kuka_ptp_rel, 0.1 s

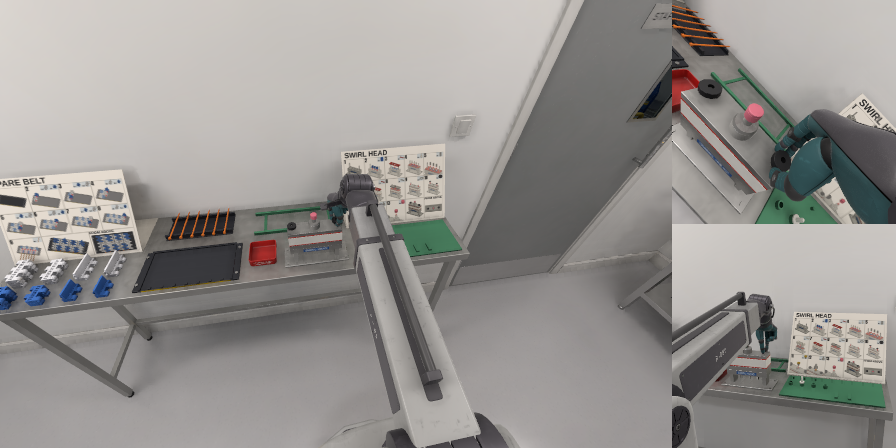R joints 2 97 77 8 -60 -12, 710 10 165, 0 0 -100, 99 15 0, 21, tips 15 28 121, 24 64 123, 6 65 123, -8 30 75, -17 31 66. Torso joints 680. Base. Head -12 43. Camera 35 154 786, 72 -15 -68, -21 -98 0

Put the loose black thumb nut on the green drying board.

PTP_REL {A1 1.69, A2 -0.09, A3 14.8, A4 7.31, A5 -4.62, A6 -13.69}
GRIP(6.0)
SET_little({little_x -0.4, little_y -1.3, little_z -1.3})
